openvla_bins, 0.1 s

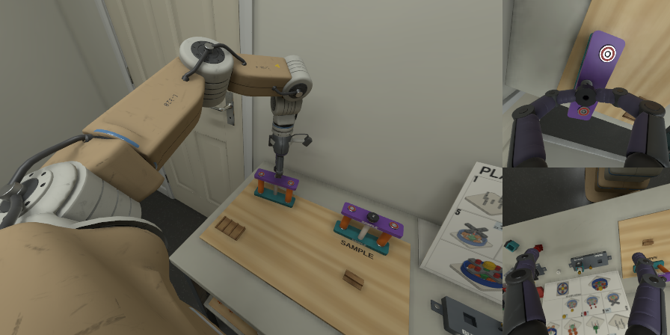R 388 218 111, 0 78 62, -67 -46 58, 126, tips 0 -74 146, 0 74 147. L 88 14 658, 0 78 62, -8 62 -78, 19, tips 0 18 128, 0 -18 129. Base. Head 48 39. Camera 549, 0 -78 -63

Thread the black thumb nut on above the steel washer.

128 128 128 128 128 128 255 128 128 128 128 128 128 128 129 128 128 128 128 9 128 128 128 128 128 128 128 128 128 128 128
